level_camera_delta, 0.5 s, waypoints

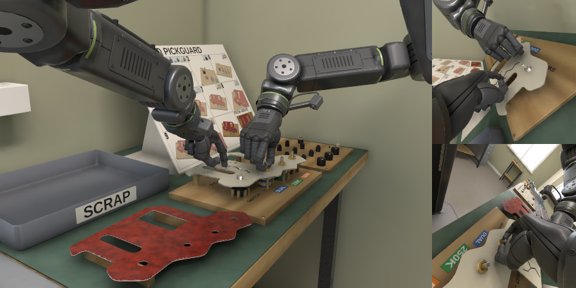R 93 243 697, -4 100 -6, -49 -7 -87, 3, tips 15 27 90, 15 50 92, 5 37 60, -8 34 53, -18 33 48. L -24 240 680, -7 99 13, -57 7 -82, 0, tips 28 -66 80, 25 -96 100, 5 -33 54, -8 -32 50, -19 -32 46. Base. Camera 273, 0 26 96, 100 -1 0

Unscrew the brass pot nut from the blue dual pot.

R500502502500440500497t500508497i502490496m500500496r500501497l500501497 L497514495495501505501t500500500i498534505m500500500r500500500l500500500 B500500500
